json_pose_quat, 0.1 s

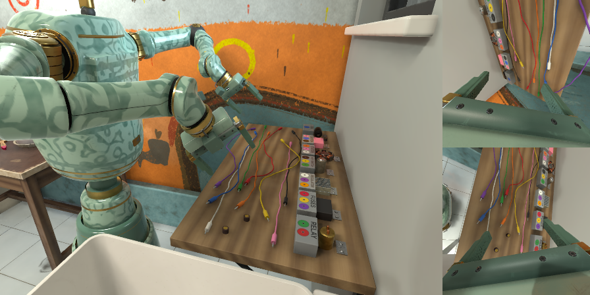R 480 -221 164, 45 43 -78, 81 17 56, 110. L 526 230 180, 72 10 -69, -64 50 -59, 110. Base. Camera 515 -778 433, -9 91 -40, 100 10 0
{"right": {"position": [0.480, -0.221, 0.164], "rotation": [0.056, 0.556, 0.762, 0.326], "gripper": 0.110}, "left": {"position": [0.526, 0.230, 0.180], "rotation": [0.363, -0.475, 0.787, -0.153], "gripper": 0.110}, "base": [0.000, 0.000, 0.000]}

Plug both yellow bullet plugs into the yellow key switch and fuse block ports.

{"base": [0.026, 0.004, -0.017]}
